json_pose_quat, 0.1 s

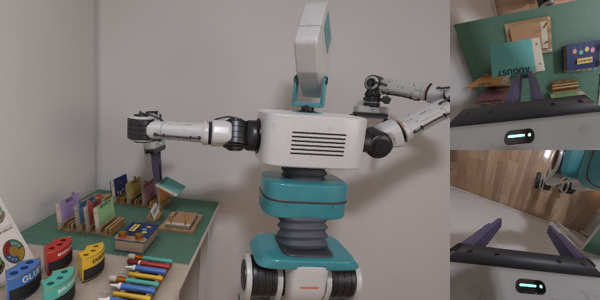R 285 -335 375, 0 0 -100, 0 100 0, 128. L 362 527 175, -2 -12 -99, -98 22 -1, 18. Base. Camera -1027 360 561, 98 -8 -17, -7 -100 6
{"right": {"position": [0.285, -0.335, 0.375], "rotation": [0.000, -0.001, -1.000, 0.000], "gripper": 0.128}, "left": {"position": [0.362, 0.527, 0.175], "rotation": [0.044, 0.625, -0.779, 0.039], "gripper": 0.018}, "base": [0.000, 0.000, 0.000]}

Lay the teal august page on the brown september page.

{"left": {"position": [0.337, 0.507, 0.160], "rotation": [0.106, 0.620, -0.772, 0.089], "gripper": 0.000}}
